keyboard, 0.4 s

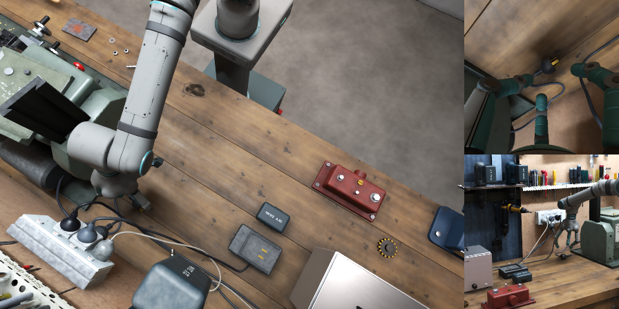R -300 765 105, -12 98 -18, -19 -20 -96, 59, tips 0 -26 179, 56 32 179, -23 13 179. Camera 867, 0 96 27, 100 0 0

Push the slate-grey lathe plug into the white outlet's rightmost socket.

> a6 f6 s1 i2 q2 j2
